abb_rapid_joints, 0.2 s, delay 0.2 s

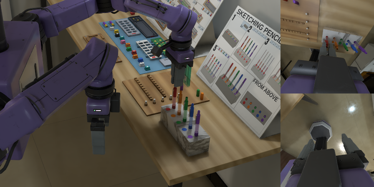R joints 155 59 55 130 -16 -110 96, 341 -202 246, 0 0 -100, 0 -100 0, 94. L joints 104 41 85 90 -41 -115 111, 543 182 159, 0 -1 -100, 42 -91 0, 10. Torso joints 650. Base. Camera 442 -1065 953, -1 83 -56, 100 2 2
T_ROB_R: MoveAbsJ [155.1,59.1,55.4,129.6,-16.4,-110.4,96.4], vmax, fine, tool0;
T_ROB_R: g_MoveTo 94.0;
T_ROB_L: MoveAbsJ [104.0,41.1,84.7,89.8,-41.0,-114.9,111.2], vmax, fine, tool0;
T_ROB_L: g_MoveTo 10.4;
Set_torso [649.6];
Set_base [0.0,0.0,0.0];

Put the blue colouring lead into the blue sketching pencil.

T_ROB_R: MoveAbsJ [155.1,59.1,55.4,129.6,-16.3,-110.4,96.4], vmax, fine, tool0;
T_ROB_L: MoveAbsJ [106.2,42.5,84.2,88.4,-38.4,-117.3,109.9], vmax, fine, tool0;
T_ROB_L: g_MoveTo 9.4;
Set_base [-0.1,0.0,0.0];
